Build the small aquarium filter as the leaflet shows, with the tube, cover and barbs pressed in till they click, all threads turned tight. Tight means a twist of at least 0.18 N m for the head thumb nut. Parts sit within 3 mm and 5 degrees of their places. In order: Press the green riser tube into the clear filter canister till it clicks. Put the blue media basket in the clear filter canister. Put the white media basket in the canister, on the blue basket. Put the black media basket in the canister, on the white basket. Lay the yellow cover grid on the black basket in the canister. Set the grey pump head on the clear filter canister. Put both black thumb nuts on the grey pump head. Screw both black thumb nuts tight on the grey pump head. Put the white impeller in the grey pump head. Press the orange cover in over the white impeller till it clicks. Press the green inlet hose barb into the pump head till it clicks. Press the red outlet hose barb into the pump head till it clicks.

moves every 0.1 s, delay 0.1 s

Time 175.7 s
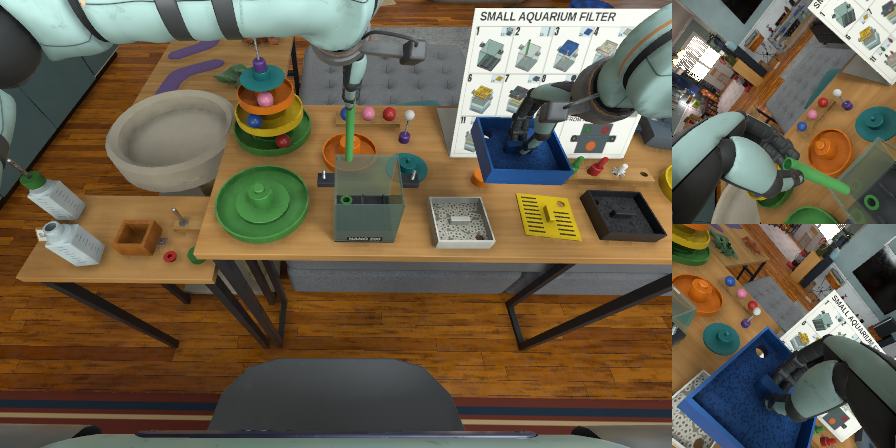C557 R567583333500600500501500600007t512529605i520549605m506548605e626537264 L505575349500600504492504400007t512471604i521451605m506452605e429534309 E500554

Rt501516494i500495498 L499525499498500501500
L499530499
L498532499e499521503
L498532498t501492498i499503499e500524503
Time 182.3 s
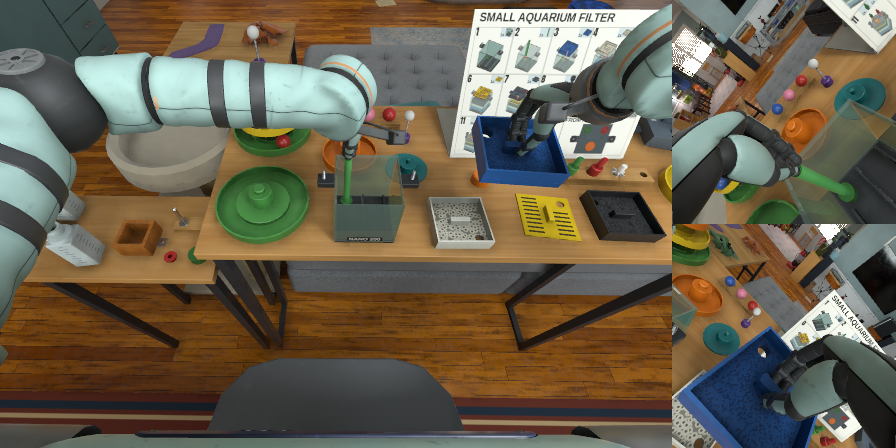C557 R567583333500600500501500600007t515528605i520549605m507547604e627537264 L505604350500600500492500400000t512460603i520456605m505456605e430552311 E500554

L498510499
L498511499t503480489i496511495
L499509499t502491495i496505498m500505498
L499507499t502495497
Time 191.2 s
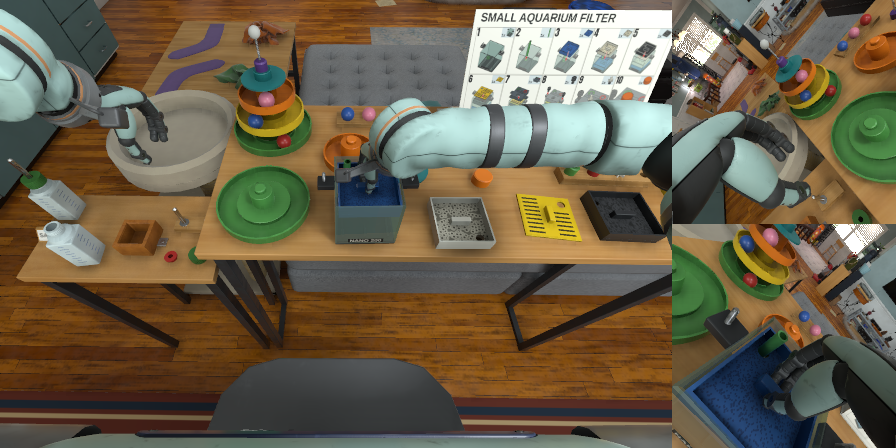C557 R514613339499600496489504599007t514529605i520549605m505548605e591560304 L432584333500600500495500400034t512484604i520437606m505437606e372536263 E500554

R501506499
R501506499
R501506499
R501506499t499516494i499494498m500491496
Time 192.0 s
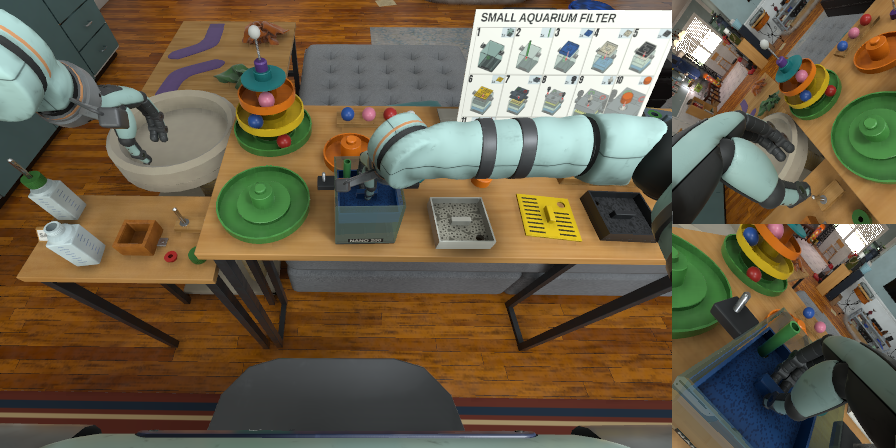C557 R514618339499600496489504599007t514529605i520549605m506548605e591563303 L432584333500600500495500400034t512484604i520437606m505437606e372536263 E500554

R501506499
R501506499
R501506499
R501506499
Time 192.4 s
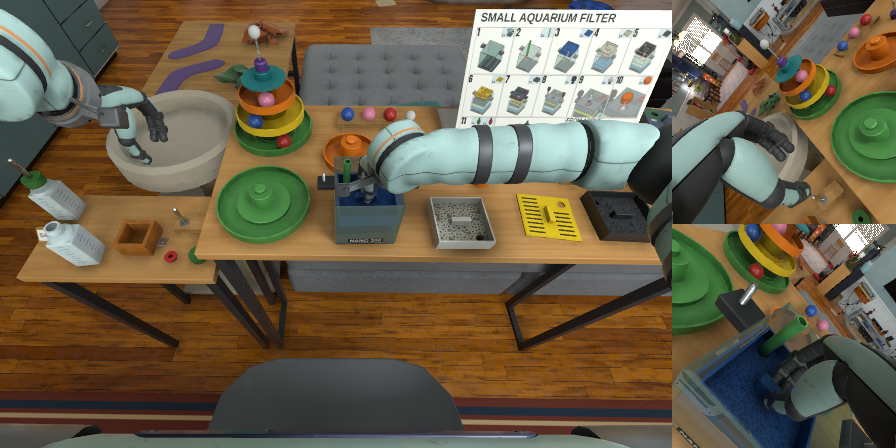C557 R514620339499600496489504599007t514529605i520549605m506548605e591565303 L432584333500600500495500400034t512484604i520437606m505437606e372536263 E500554

R501505499
R501505499
R501506499
R501507499
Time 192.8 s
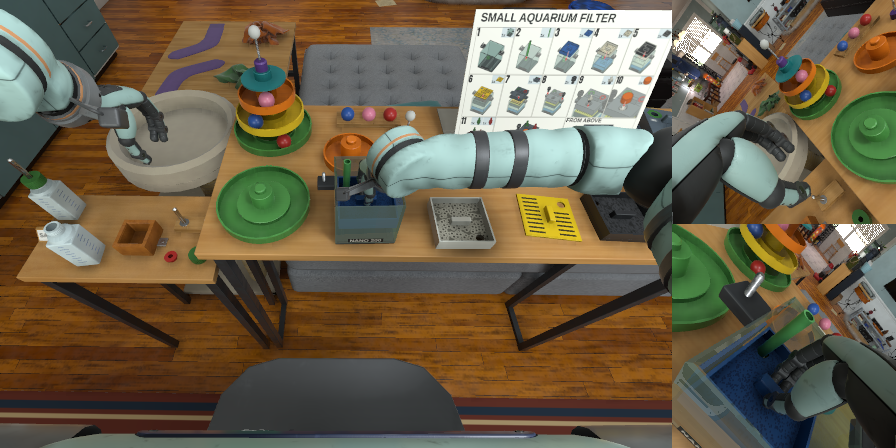C557 R514623339499600496489504599007t514529605i520549605m506548605e590567303 L432584333500600500495500400034t512484604i520437606m505437606e372536263 E500554

R501506499
R501506499
R501506499
R501506499
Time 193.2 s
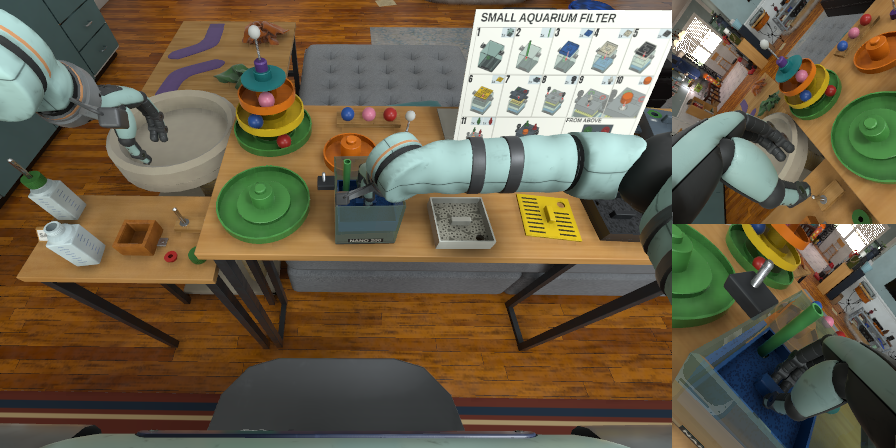C557 R514625339499600496489504599007t514529605i520549605m506548605e590568302 L432584333500600500495500400034t512484604i520437606m505437606e372536263 E500554

R501506498
R501506498m499490495
R501506499
R501506499
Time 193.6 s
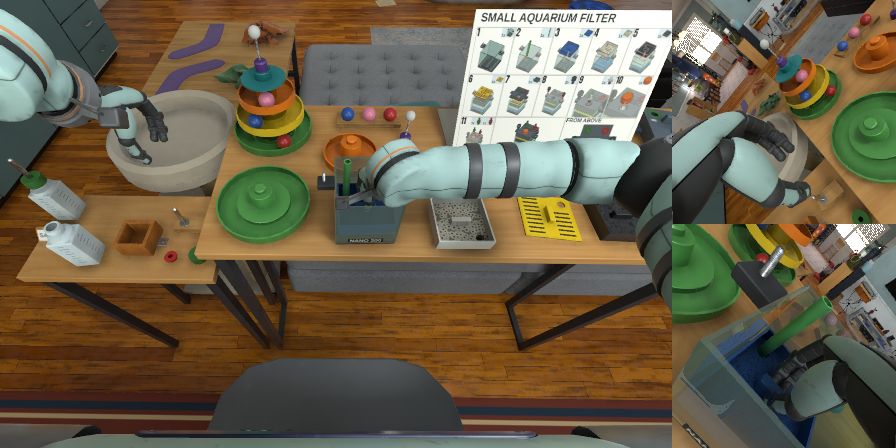C557 R514628339499600496489504599007t514529605i520549605m506548605e590570302 L432584333500600500495500400034t512484604i520437606m505437606e372536263 E500554

R501506499
R501506499
R501505499
hold
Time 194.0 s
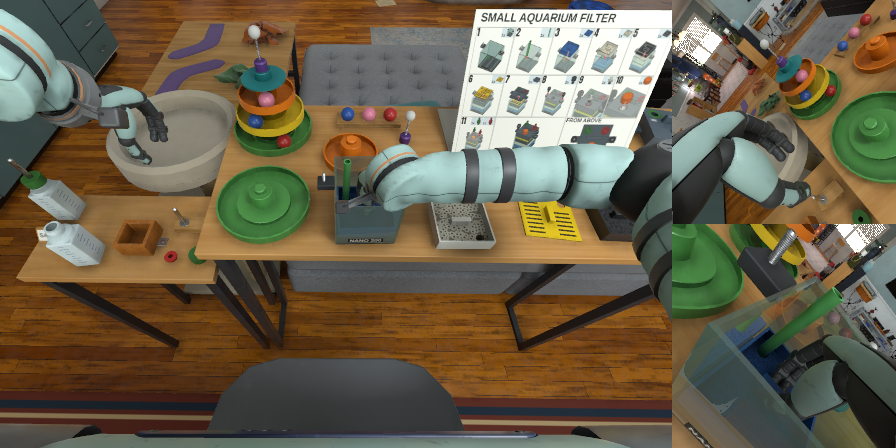C557 R515630339499600496489504599007t514529605i520549605m506548605e590571302 L432584333500600500495500400034t512484604i520437606m505437606e372536263 E500554

hold
Rt499510497i499497499m499494497
Rt500502500i500499500m500499500
Rt500499500i500501500m500501500
Rt500499500i500502500m500502500
Rt500499500i500502500m500502500
Rt500498500i500503500m500503500
Rt499493499i500507500m500508500
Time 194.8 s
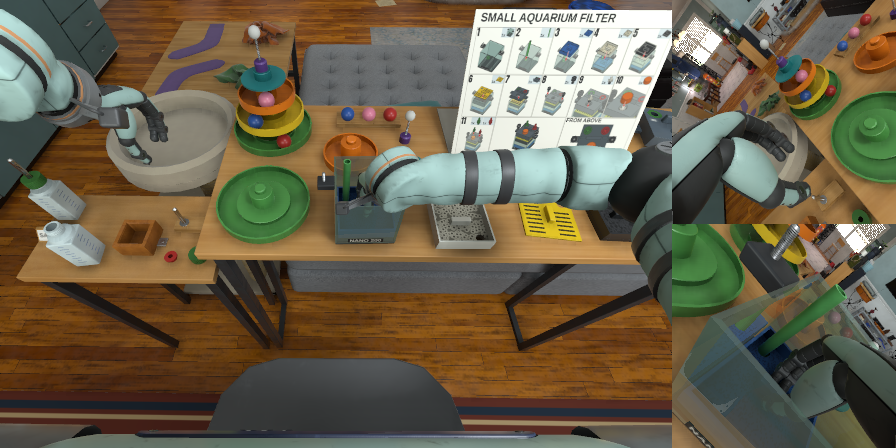C557 R515630339499600496489504599012t514526605i520552605m506550605e590571302 L432584333500600500495500400034t512484604i520437606m505437606e372536263 E500554

Rt499494499i500506500
Rm499505500
hold
R501496499
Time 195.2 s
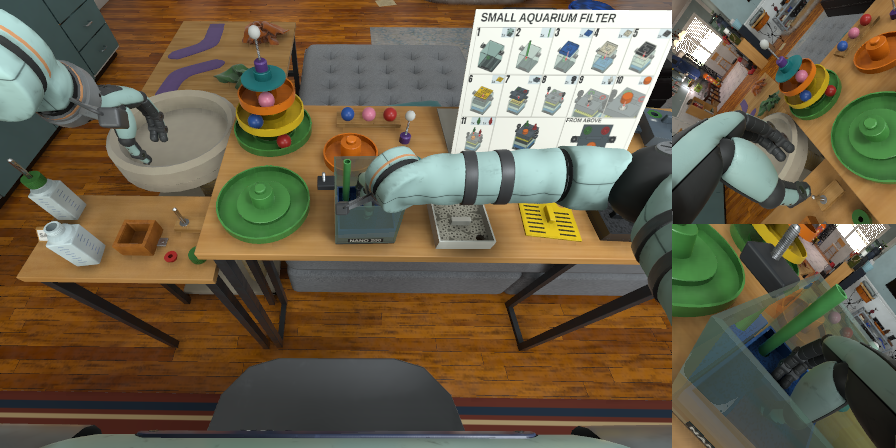C557 R515630339499600496489504599024t513521604i520558605m506558605e590571302 L432584333500600500495500400034t512484604i520437606m505437606e372536263 E500554

R501485499
R501472499
R500460499
R500453499
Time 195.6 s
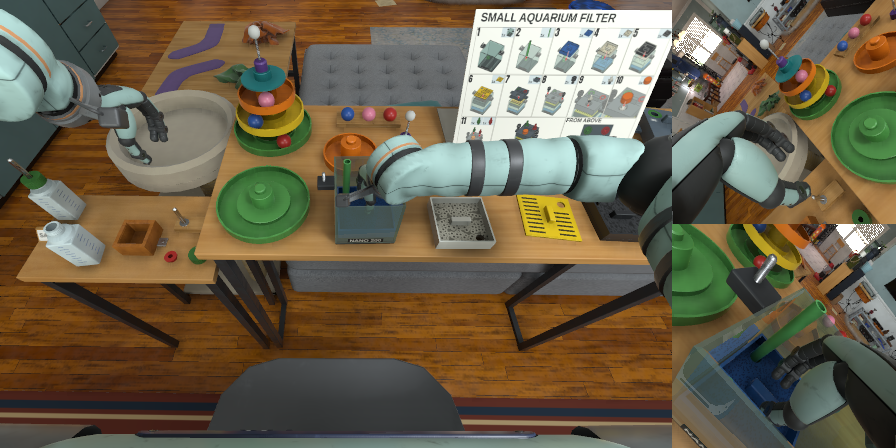C557 R515621339499600496489504599025t513520604i520558605m505558605e591564303 L432584333500600500495500400034t512484604i520437606m505437606e372536263 E500554

R502450499
R508452499499497500500
R525461497499490500500
R539473496500483501500
